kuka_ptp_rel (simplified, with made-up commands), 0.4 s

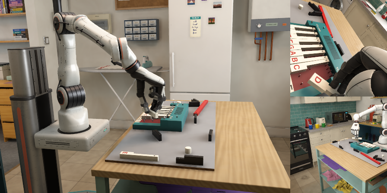R joints 32 -4 116 20 71 -110, 500 -125 116, 1 -2 -100, 77 63 -1, 8, tips 21 52 177, 33 82 178, 9 81 178, -14 60 80, -31 59 72. Torso joints 409. Base. Camera 766 -1240 434, -24 94 -22, 97 24 -3

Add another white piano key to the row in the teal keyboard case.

PTP_REL {A1 -6.38, A2 7.38, A3 -7.94, A4 -9.51, A5 18.12, A6 -24.40}
GRIP(0.0)
